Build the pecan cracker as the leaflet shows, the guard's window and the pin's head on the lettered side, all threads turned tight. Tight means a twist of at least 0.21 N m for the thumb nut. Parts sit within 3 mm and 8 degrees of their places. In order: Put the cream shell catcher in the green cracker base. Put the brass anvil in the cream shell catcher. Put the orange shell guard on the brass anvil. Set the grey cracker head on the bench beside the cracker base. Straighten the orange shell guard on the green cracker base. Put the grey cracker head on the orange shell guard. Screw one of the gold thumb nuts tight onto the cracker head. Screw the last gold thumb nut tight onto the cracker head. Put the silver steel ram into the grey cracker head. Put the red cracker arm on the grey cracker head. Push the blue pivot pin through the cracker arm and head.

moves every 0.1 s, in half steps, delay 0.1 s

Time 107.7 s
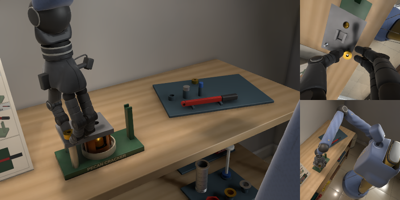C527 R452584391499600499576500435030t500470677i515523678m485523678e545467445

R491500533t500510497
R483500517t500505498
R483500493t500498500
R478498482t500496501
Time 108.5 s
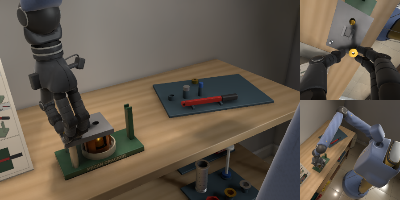C527 R446584390500600499576500435028t500475676i515529679m485523678e540469440

R479498478i500494499m500501500e476530496
R500498490i500493498e493522510
R526498498i500492498e514496515
R526498501i500493498e515488510
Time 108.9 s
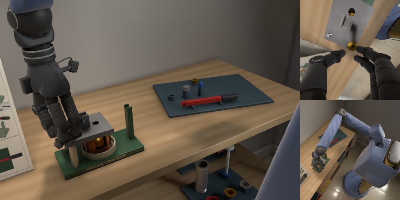C527 R445585387500600499576500435026t500475676i515524678m485523677e538471441

R513496499i500495499
Ri500498500
Ri500502501
Ri500503501
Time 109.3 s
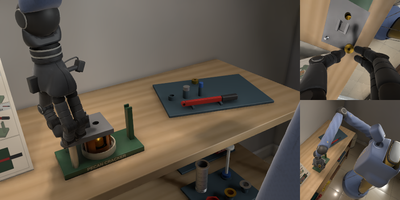C527 R447585387499600499576500435025t500475676i515522678m485523677e539470441

hold
R506498495
R515498489t500499500i500501500
R516498494
